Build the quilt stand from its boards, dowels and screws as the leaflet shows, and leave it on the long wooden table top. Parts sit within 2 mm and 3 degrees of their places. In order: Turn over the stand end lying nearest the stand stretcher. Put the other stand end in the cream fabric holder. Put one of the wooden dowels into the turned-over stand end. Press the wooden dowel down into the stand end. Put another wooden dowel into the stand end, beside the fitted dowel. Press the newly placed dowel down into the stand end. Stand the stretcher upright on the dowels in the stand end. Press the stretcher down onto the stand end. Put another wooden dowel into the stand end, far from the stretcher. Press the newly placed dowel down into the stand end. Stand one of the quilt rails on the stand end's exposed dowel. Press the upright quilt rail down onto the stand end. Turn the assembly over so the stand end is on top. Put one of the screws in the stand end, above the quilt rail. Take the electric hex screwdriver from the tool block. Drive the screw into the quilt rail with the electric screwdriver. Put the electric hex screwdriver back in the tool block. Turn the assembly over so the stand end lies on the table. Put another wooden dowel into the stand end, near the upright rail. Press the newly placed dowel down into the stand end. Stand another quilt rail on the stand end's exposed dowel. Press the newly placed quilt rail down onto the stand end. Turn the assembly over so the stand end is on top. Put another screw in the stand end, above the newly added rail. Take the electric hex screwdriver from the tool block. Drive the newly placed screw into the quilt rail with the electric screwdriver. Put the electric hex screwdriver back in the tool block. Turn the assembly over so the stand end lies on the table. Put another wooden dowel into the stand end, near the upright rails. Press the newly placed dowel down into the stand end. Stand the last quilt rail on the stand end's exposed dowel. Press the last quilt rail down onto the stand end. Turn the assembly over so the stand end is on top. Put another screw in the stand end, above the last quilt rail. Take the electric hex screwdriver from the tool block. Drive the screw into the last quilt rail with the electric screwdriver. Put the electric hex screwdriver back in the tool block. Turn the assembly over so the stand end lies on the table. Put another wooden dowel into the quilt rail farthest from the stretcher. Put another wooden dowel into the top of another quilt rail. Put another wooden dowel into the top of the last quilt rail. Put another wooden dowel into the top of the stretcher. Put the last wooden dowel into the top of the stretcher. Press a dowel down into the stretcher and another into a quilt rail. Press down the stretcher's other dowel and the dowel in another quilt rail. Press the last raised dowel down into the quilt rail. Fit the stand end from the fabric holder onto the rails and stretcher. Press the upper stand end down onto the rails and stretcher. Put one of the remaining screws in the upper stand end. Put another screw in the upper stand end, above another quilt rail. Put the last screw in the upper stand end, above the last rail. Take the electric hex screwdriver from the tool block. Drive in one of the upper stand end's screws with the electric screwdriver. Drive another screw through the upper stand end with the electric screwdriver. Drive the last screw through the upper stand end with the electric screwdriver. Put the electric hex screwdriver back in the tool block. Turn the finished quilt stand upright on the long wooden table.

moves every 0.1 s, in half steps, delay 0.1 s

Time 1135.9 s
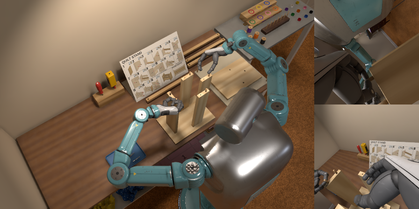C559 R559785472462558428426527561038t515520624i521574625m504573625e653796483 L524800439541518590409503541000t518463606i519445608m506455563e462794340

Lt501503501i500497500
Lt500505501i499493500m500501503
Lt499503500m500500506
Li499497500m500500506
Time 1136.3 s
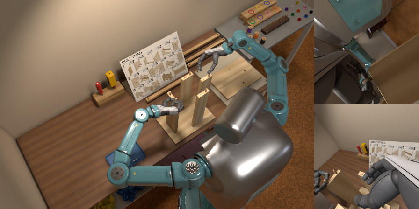C559 R559785472462558428426527561038t515520624i521574625m504573625e653796483 L524800439541518590409503541005t518467607i518439608m506456565e462794340

Lm500500506
Lm500500505
Lm500501504
Lm500500502
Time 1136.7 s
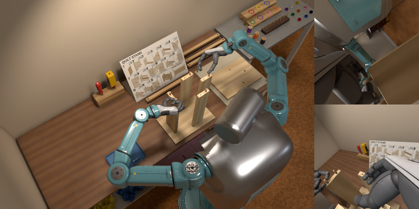C559 R559785472462558428426527561038t515520624i521574625m504573625e653796483 L524800439541518590409503541006t518468606i518438608m506456572e462794340

Lm500500502
L498498496
L495492490
L492488481
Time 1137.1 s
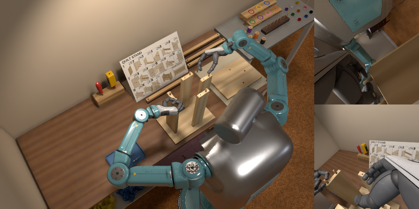C559 R559785472462558428426527561038t515520624i521574625m504573625e653796483 L524800438541518590409503541006t518468606i518438608m506457574e462793339

L488484473500500498500
L488484473
L493490485
L498496496
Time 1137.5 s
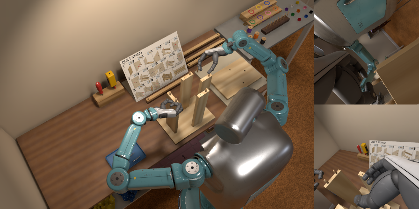C559 R559785472462558428426527561038t515520624i521574625m504573625e653796483 L522797434541517590409504541006t518468606i518438608m506457574e462792333

hold
hold
L493496483
L485494469
L485494467
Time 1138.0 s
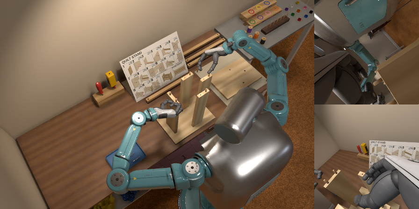C559 R559785473462558428426527561038t515520624i521574625m504573625e653796483 L521796432541517590409504541006t518468606i518438608m506457574e462792330

L488496475
L493498487
L498498496
hold
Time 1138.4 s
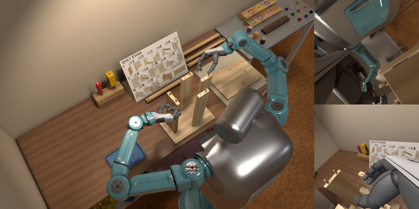C559 R559785472462558428426527561038t515520624i521574625m504573625e653796483 L519795427541517590409504541006t518468606i518438608m506457574e463791326

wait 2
Lt504498501i500497501m500500501
Lt524487502i498481509m499499515
Lt541470495i501448507m497470546
Lt542454482i506435495m497417543
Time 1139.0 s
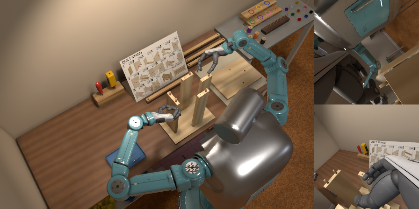C559 R559785472462558428426527561038t515520624i521574625m504573625e653796483 L519795427541517590409504541007t541457609i516415618m505454595e463791326

Lt522447470i507442480m499399513
Lt498454470i509469481m501425485
Lt489472481
Lt491489494i502501501m500493494
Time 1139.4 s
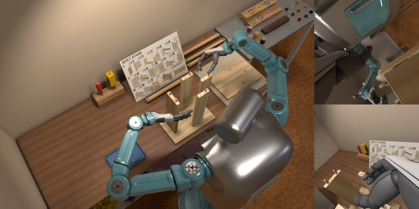C559 R559785472462558428426527561038t515520624i521574625m504573625e653796483 L519795427541517590409504541028t560398575i526358599m504353608e463791326

Lt497506505i494523519m499521513
Lt494522512i490556529m499569515
Lt483536512i493581522m501596482
Lt471545501i498571506m503576454
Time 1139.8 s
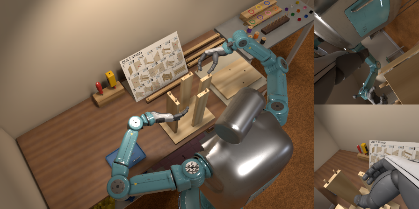C559 R559785472462558428426527561038t515520624i521574625m504573625e653796483 L519795427541517590409504541000t546424588i517424629m505440610e463791326

Lt472538496i501540497m502534455
Lt481524493
Lt490511496i499500500m500501492
Lt494506495i499495501
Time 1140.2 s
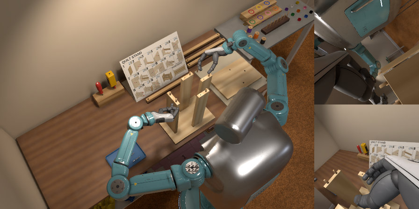C559 R559785472462558428426527561038t515520624i521574625m504573625e653796483 L519795427541517590409504541000t530451586i519460622m506456576e463791326

Rt504502501i500504501m500501500 Lt493506494i498494502
Rt528515498i501521500m500513503 Lt493504496
Rt548536486i503544491m500540501 Lt493503497i498496501
Rt547555469i505557477m500560490 Lt497500497i499497501
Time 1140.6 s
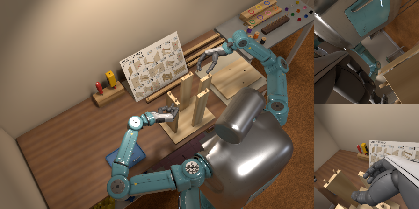C559 R559785472462558428426527561044t543534623i522596625m504589629e653796483 L519795427541517590409504541000t523458583i518456623m506457574e463791326

Rt521563457i504544476m500557480
Rt493553461i503525481m500540477
Rt484531477i502511490
Rt490510493i500501499m500506494 Lt500499499
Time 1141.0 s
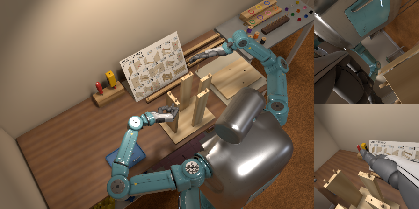C559 R559785472462558428426527561030t562601575i526641599m504650606e653796483 L519795427541517590409504541000t523458581i518454624m506457574e463791326

Rt496494506i493478518m500479514
Rt494478513i490445530m500431519 Lt499499499
Rt484465512i493419522m501402487 Lt499499500
Rt472456502i497429507m502420458
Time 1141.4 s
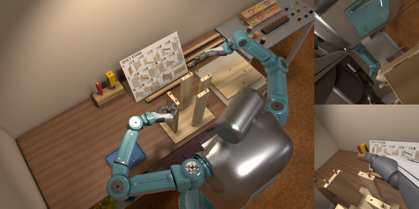C559 R559785472462558428426527561000t547577588i517576629m505563612e653796483 L519795427541517590409504541000t522457581i518454624m506457574e463791326

Rt473463495i500458497m502462456 Lt499499500
Rt481476494i500487497
Rt489488497i500498499
Ri500498500m500500495
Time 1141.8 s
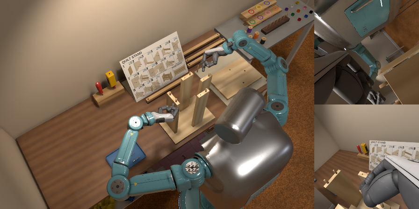C559 R559785472462558428426527561000t524547582i517551625m506543579e653796483 L519795427541517590409504541000t521456581i517454624m506457574e463791326

R498500502504498500500t497497498i501496499 L500498502494498499500
R492500503512494501500i501496499m500500497 L499496506484496499500
R484498505524490502500i500499500 L497492512474494498500
R480498504536488505500 L496488520464492497500
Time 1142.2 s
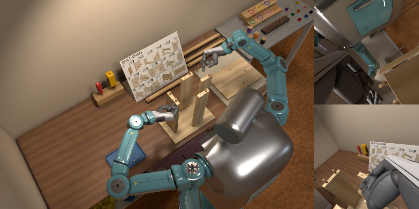C559 R557785473464564432423521561000t521544580i518547624m506543575e650795484 L518795428539526588408508538000t521456581i517454624m506457574e462789328

R475498506544486506500 L496486524454490496500
R473498506548484506500 L498482528448488494500
R471498506550484506500i500499500 L495482530446488493500
R471498506550484506500 L495484530446488493500
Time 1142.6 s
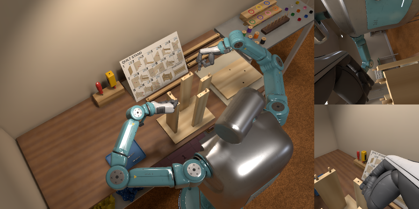C559 R552786475467582453416498555000t521544580i517548625m506543575e645793485 L517792433534554577406523525000t521456581i517454624m506457574e461782338

R473500508550484506500 L495484530446488495500e505448559
R473500508550484506500 L495484530446488495500
R473502506550482504500 L495484530446488493500
R473504506550482504500 L495486532446488493500
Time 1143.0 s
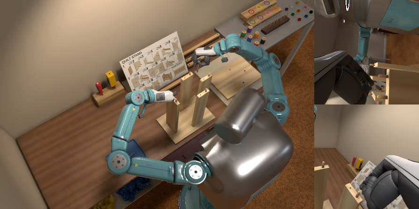C559 R546786478468593481411477539000t521544580i517548624m506543575e641791485 L517790439532579553406534506000t521456581i517454624m506457574e463772350

R478512504542486506500 L495486534446488495500
R486526501526492504500 L495486534446488495500
R494536501512496501500 L495488532446488493500
R498532502 L495490532446488493500
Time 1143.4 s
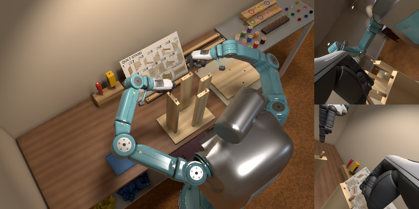C559 R543791479467594499409468527000t521544580i517548624m506543575e640793485 L515788444532592521408536485000t521456581i517454624m506457574e469765365

R500522500 L496500528456490496500
R500510500500500502500 L498520518472494498500
L499532508486496499500
L498532502494498499500
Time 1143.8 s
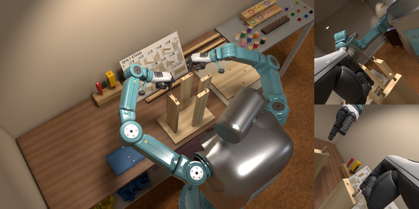C559 R542794479466594500409467526000t521544580i517548624m506543575e641795485 L515791448534594501410533472000t521456581i517454624m506457574e473764374

L498522500
hold
hold
hold
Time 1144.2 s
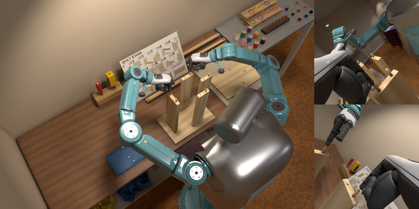C559 R542794479466594499409467526000t521544580i517548624m506543575e641795485 L515794448534594500410533472000t521456581i517454624m506457574e472765374

R500506500 L502504500
R498512500 L504508500
R498516500 L504514500
R498516498 L502516500
R500518498 L500516500
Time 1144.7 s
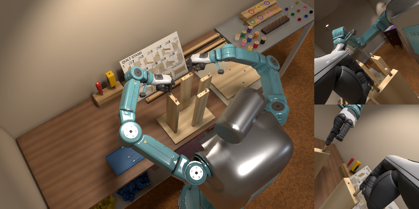C559 R542796479465594500409467526000t521544580i517548624m506543575e642796485 L516795448534594500410533472000t521456581i517454624m506457574e472766374

R500522500500500498500 L498520500i500498501
R500526502 L498526502
R498530502 L498528502i500497501
R498532502 L498532502
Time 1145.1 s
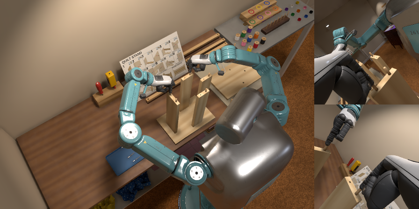C559 R542797479465594500410466526000t521544580i517548625m506543575e643797485 L516797448535594501410534472000t521456581i518453624m506457574e472767374

R498536502i500499500 L498536502
R498540502 L498540502
R498544502 L498542502i499499500
Li499497501
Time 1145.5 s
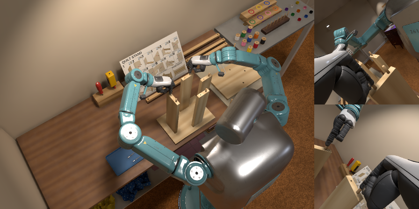C559 R543798479464593501410465526000t521544580i517549625m506543575e644798484 L516798447535594502410534472000t521456581i518453624m506457574e471768374

Ri500498499
hold
R496538504 Li499498501
Ri500500501
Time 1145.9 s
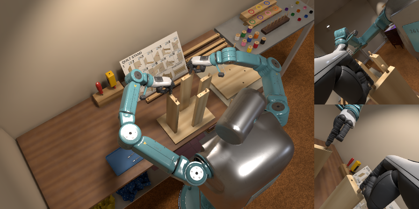C559 R542798479463593501410464526000t521544580i517548624m506543575e644799484 L516798447535594502410534472000t521456581i517452625m506457574e471768374

hold
Ri500498500
R496540504i501495499 L498540504i499497501
R494546503 L496546504
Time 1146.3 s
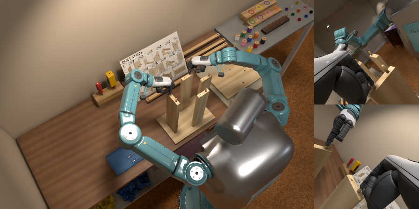C559 R543798479463593501410464526000t521544580i517549625m506543575e644799484 L516798447535594502410534472000t521456581i517453624m506457574e471768374

R494550503i501497499 L496548506
Li499497501
Ri500497499
hold
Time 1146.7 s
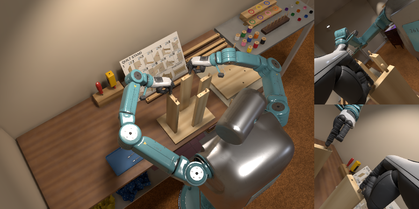C559 R542799479463593501411464526000t521544580i517549625m506543575e644799484 L516799447535594502410534472000t521456581i517452624m506457574e471769374

Li499497501
hold
hold
R496552506 L496548504
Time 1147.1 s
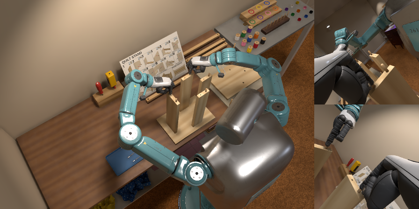C559 R542799479463593501410464526000t521544580i517548625m506543575e644799484 L516799447535594502410534472000t521456581i517452625m506457574e471769374

R494556505 L496552504
L496552506
L496550506
hold
hold
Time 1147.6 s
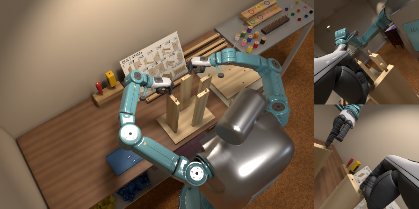C559 R542799479462593501411463526000t521544580i517548625m506543575e644800484 L515799447535593502410535472000t521456581i517452625m506457574e471769374

R496538504499500494500 L498534504
R498522502498500496500 L498522502498500502500
R500512502498500498500 L500510502500500500500e499494494
R500500500500500498500 L502500500502500500500
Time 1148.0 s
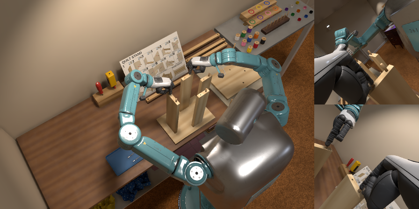C559 R542799479462593501411464526000t521544580i517547624m506543575e644799484 L515799447535593502410535472000t521456581i517451625m506457574e471768373

R500488498 L504488500i500499500
R500478498500500500500 L502476500
R500480500i500501500 L500480500i500501500
R500492500i500502501 L500492500i500502499
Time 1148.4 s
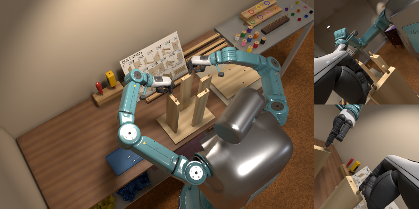C559 R542796479463593501411464526000t521544580i518546624m506543575e643797485 L515796447535594503410535472000t521456581i517450625m506457574e471766372

Ri500502501
Ri500502501 Li500501500
Li500502500
Li500502500
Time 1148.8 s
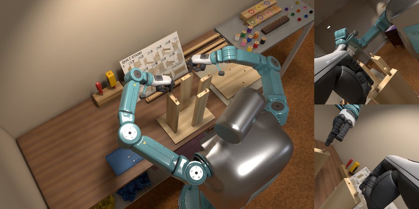C559 R542795479463593501411464526000t521544580i518547624m506543575e643797485 L515795447535594503410535472000t521456581i517452625m506457574e471766372

Li500501500
R500504502i499501500 L500506502i500499500
hold
hold
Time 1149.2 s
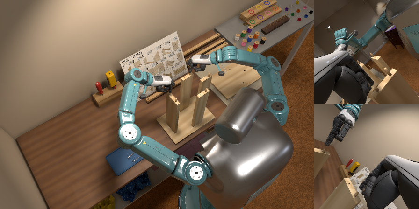C559 R542796479463593501411464526000t521544580i517546624m506543575e643797485 L515796447535594503410535472000t521456581i517453624m506457574e471766373

R500502500i500502501 Li500501500
Ri500502501
Li500501500
R502494500 L500492498i500499500
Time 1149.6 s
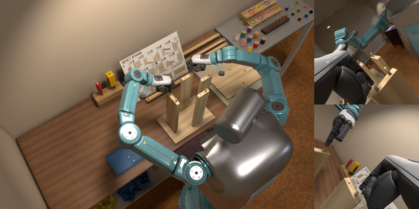C559 R542796479463593501411464526000t521544580i518547624m506543575e643797485 L515796448535594503410535472000t521456581i517453624m506457574e471766373

R506478499 L503476494
R526468496 L512464481498500500500
R557468495500500498500 L528462458
R585476493 L534478451498500502500i500498501
